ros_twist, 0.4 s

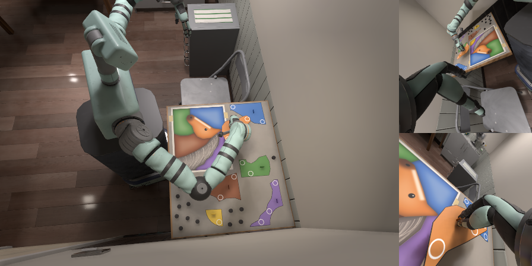R 500 -220 85, 1 0 -100, 41 91 0, 0, tips 13 33 105, 18 44 106, 3 44 106. L 401 270 283, 0 0 -100, -27 96 0, 81, tips 13 10 103, 18 -89 104, 3 -90 105. Base. Camera 161 -578 1137, 16 33 -93, 94 -32 4

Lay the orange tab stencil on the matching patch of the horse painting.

right_twist: {linear: {x: -0.107, y: 0.041, z: 0.000}, angular: {x: -0.01, y: -0.01, z: 1.42}}
right_gripper: {position: 0.000}
right_thumb: {thumb_x: 0.000, thumb_y: 0.000, thumb_z: 0.000}
right_index: {index_x: 0.000, index_y: 0.000, index_z: 0.000}
right_middle: {middle_x: 0.000, middle_y: 0.000, middle_z: 0.000}
left_twist: {linear: {x: 0.000, y: 0.000, z: 0.000}, angular: {x: 0.00, y: 0.00, z: 0.00}}
left_gripper: {position: 0.081}
left_thumb: {thumb_x: 0.000, thumb_y: 0.000, thumb_z: 0.000}
left_index: {index_x: 0.000, index_y: 0.000, index_z: 0.000}
left_middle: {middle_x: 0.000, middle_y: 0.000, middle_z: 0.000}
cmd_vel: {linear: {x: 0.000, y: 0.000}, angular: {z: 0.000}}
